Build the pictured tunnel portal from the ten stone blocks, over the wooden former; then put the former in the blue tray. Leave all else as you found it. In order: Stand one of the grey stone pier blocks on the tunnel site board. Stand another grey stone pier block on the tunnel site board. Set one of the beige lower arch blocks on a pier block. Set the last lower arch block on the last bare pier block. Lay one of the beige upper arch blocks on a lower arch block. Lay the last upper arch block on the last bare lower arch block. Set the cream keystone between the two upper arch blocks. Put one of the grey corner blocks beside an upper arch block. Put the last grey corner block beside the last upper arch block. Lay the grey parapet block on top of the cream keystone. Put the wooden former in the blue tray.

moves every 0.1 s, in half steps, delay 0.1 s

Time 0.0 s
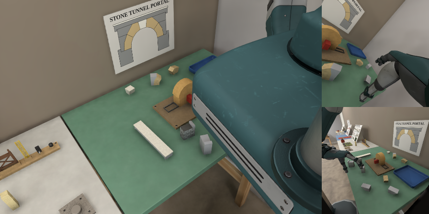C543 R564641397504588547515453587096t515488623i521606624m504606625e569544409

hold
B500500502
B500500507
B500500515
B500500524
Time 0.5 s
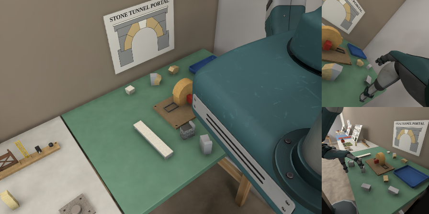C543 R563641397503588547514453587096t515488623i521606624m504606625e569544409

B500500532
B500500539
B500500545
B500500551
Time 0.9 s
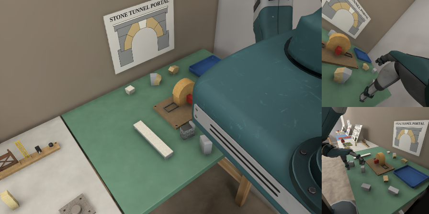C543 R555641397498588547505453588096t515488623i521606624m504606625e560544409

R498500500 B500500558
B500500563
B500500569
B500500573
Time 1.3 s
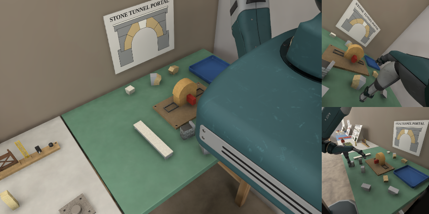C543 R540641394490588546490453588096t515488623i521606624m504606625e545544407

B500500577
B500500580
R500500498 B500500583
B500500585
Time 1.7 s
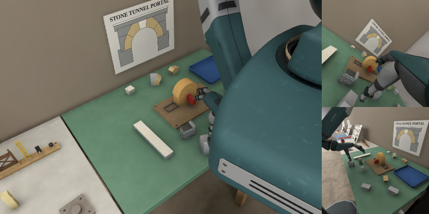C543 R522641386480588543470453583096t515488623i521606624m504606625e524544400

B500500587
R500500500500500500500 B500500587
B500500587
B500500585
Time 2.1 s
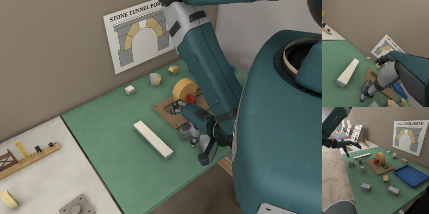C543 R506641373470588536450453573096t515488623i521606624m504606625e504545387

B500500585
B500500582
B500500579
B500500575
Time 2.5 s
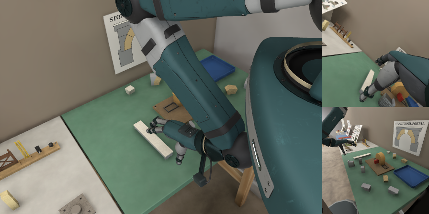C543 R493641357462588528434453559096t515488623i521606624m504606625e488545370

B500500571
B500500566
B500500561
B500500555
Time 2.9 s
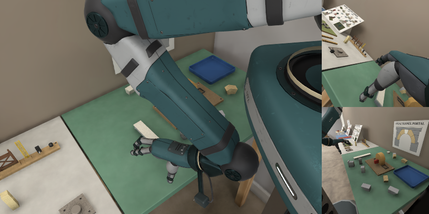C543 R486641341457588520424453544096t515488623i521606624m504606625e477545352

B500500548
B500500541
B500500534
B500500527
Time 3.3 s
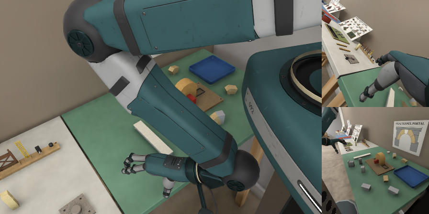C543 R483641330455588514418453533096t515488623i521606624m504606625e473545339

B500500519
R500500502 B500500511
B499500503
B494500491
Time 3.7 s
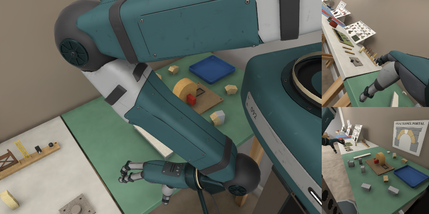C543 R482641326454588512417453529096t515488623i521606624m504606625e471545334

B486500476
R502498502 B478501460
B470502447
R502500502500500500500 B463502437
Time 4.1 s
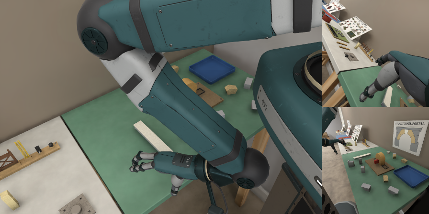C543 R490641335455588515420453536096t515488623i521606624m504606625e478544341

R502500502 B459503431
B457503426
B456503425
B457503428
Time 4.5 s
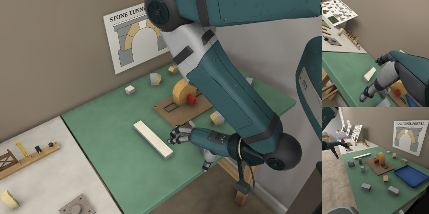C543 R513641353460588524429453552096t515488623i521606624m504606625e501544361

B461503433
B466502442
R498500500 B473501455
B480501468
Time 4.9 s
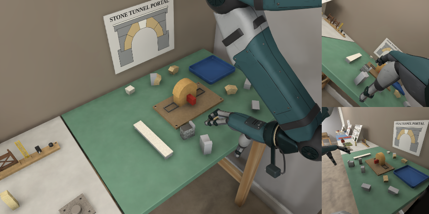C543 R537641365465588531440453564096t515488623i521606624m504606625e528544375

B489501481
R498500500
hold
hold
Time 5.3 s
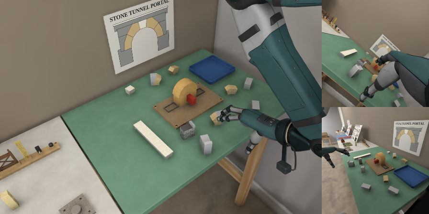C543 R543640367466588533443453567096t515488623i521606624m504606625e538544379

hold
R502500500
hold
hold
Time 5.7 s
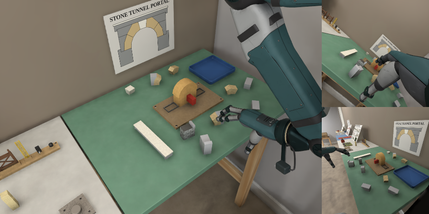C543 R543641367466588533443453567096t515488623i521606624m504606625e538544379

Rm500499500
Ri498500500m500485500
Ri496500500m500453485
Ri495500500m501444465
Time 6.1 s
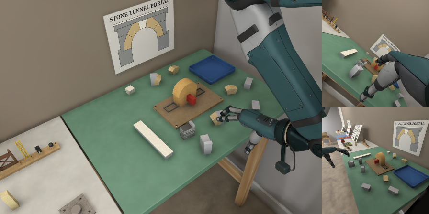C543 R543641367466588533443453567096t515488623i520606624m504598625e537544379

Rm502456453
Ri498500500m502481463
hold
hold
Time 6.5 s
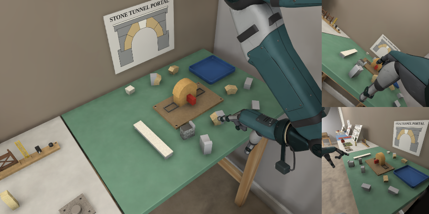C543 R543641367466588533443453567072t515488623i516604624m506544578e538544379

Rm500499498
R493498504502498498500t500511501i499489501
R482494510504492491500
R462488521512482481500t500514501i500487501
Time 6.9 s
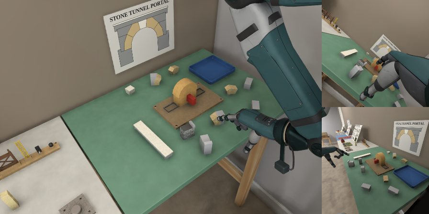C543 R542640367467588533441453566063t515493624i515599625m506543575e537544379

R440482534520472469500t500512500i500488500
R428478543526464459500t500513500i500487500
R424476544532458452500t500513500i500488500
R432478534536452449500t500512500i500489500
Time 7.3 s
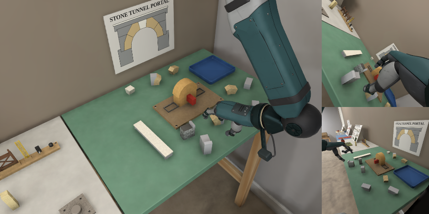C543 R530637375481589542419462544040t515509624i515583625m506543574e532528376

R449478520536452449500t501509499i501491499m500500499
R468480503536450449500t500501500i500496500m500501500
R489482488536448451500t500502500
R506482474537448453500t500510499i501488499m500500499
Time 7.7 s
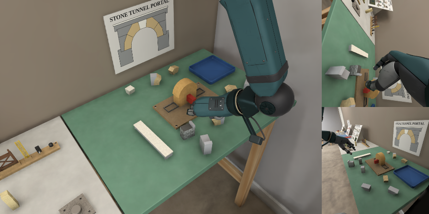C543 R521632379494579560401490504027t516517624i516574625m506544574e528510370

R520480463535446455500t500502500i499500500m500499500
R526482459532452462500i500502500m500499500
R523484464526460470500m500500501
R513490477516472480500i500503500
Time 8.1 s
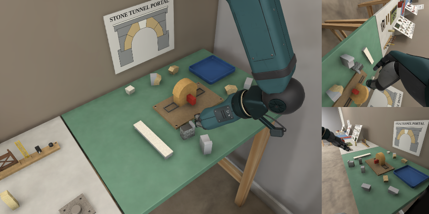C543 R525628372491564576407523470023t515520624i515573625m506543574e526504364

R500500490508486490500
R494504499503494497500
hold
hold
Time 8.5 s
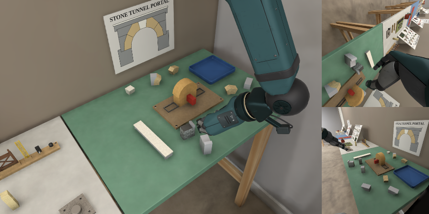C543 R525627370487560579413531462025t515519624i515575625m506543574e524503362

hold
R500504500
R500518500e500516500
R500534500e500532498
R500546498e500546500
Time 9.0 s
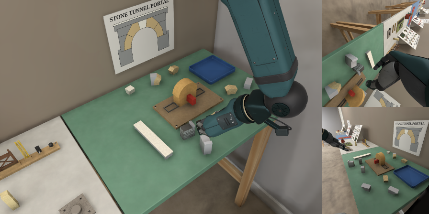C543 R525630370487561579413531462025t515519624i515575625m506543574e524505362

R500552500e498552500
R500554500e498554500
R500548500e500548500
R500534500e503532497
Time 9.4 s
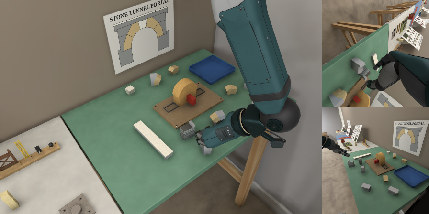C543 R525641370487561579413531462025t515519624i515575625m506543574e524516362

R500516500
hold
hold
hold
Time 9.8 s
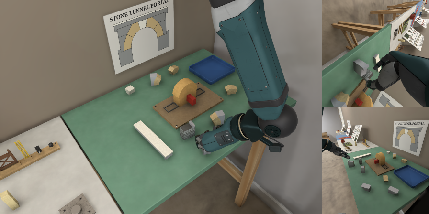C543 R525644370487561579413531462025t515519624i515575625m506543574e525520361

hold
R500510500502498500500
R500524502504498501500
R500538502
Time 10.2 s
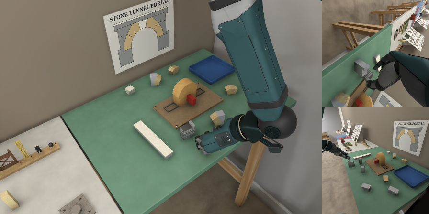C543 R525646370486560579413531462025t515519624i515575625m506543574e524521362

R500544500t500505500i500496500
R500536498
R500526498t500505500i500496500
R500514500t500504500i500496500
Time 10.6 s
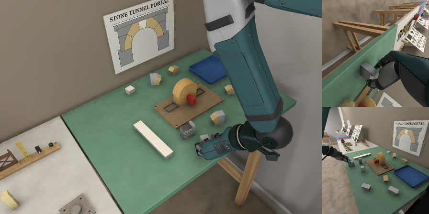C543 R525653371486559580413531462020t515523624i516572625m506543574e523530363

Rt500504500i500496500
Ri500496500
Rt500504500i500496500
Rt499504500i499496500
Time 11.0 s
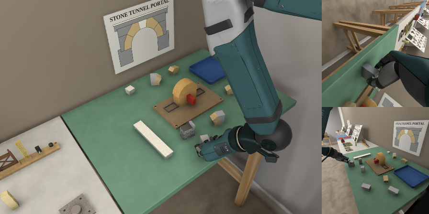C543 R525655371486559580413531462014t516527624i516568625m506543574e523532363

Rt500499500i500496500
Rt500502499i500497499m500500499
R498498500493504497500t501503499m500500497
R497498503484510493500t500507499i500497499
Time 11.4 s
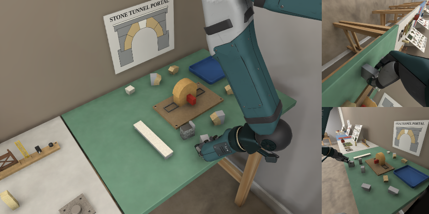C543 R525655370486559579413531462013t515527624i515566625m506543574e523532363

R495496505473520488500t500506499m500500497
R493494506462530486500m500500497
R491494506456540485500i501496499m500500497
R492494508454548488500t501504499
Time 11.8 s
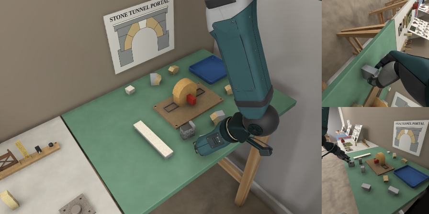C543 R525654371504576565410530470011t515529624i515566625m506544570e525521363

R492496510457554491500
R494496510462556494500
R494496510465560498500
R496498509467564501500
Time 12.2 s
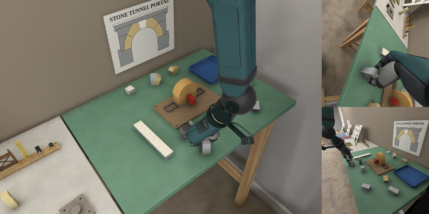C543 R524654372528590534405530497011t515529624i516566625m506543569e530510363

R498498509472564504500
R500498508475566506500
R502500510477566507500
R504500509480566511500
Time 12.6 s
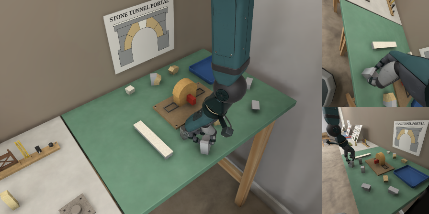C543 R524654372533594500412531536011t515529624i516566625m506543569e533507365

R504500507482566512500
R506500507486560511500
R505500505490546508500
R505500503493528506500
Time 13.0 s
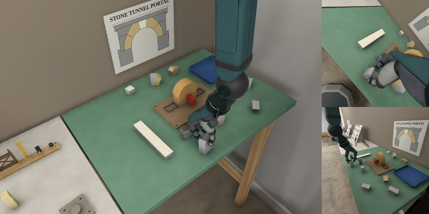C543 R524654372520595476433531568011t515529624i516565625m506543569e535507368

R502504502497514503500
R500508502
R500508500
R500506500
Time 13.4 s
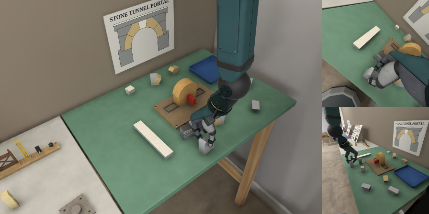C543 R524655373515595472439531573011t515528624i516565625m506543569e536508369

R500490500
R498470502
R492450510502498502500
R480438521
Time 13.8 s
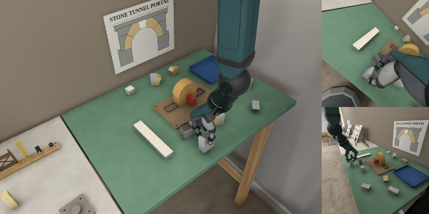C543 R524651373515595472439531573011t515529624i516565625m506543569e537506369

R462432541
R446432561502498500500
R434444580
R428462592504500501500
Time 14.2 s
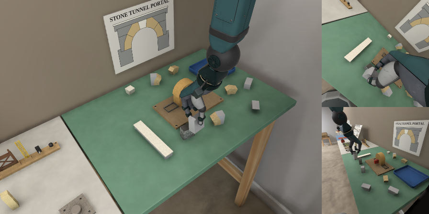C543 R515637383515595474438529573011t515529624i516565625m506543569e542494365

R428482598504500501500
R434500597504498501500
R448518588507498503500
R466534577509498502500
